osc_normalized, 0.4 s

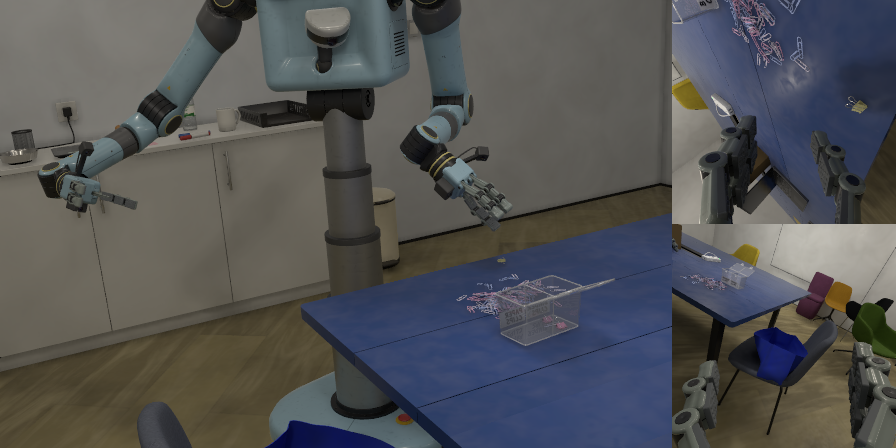R 469 -354 195, 38 92 -10, 87 -32 38, 104. L 237 411 103, 24 74 -62, -63 -37 -68, 50. Camera 1722 669 548, -89 -37 -28, -36 93 -9

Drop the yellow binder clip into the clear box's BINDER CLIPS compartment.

[0.000, 0.000, 0.000, 0.000, 0.000, 0.000, -1.00, -0.099, -0.020, -0.127, -0.469, -0.173, 0.531, 0.04]
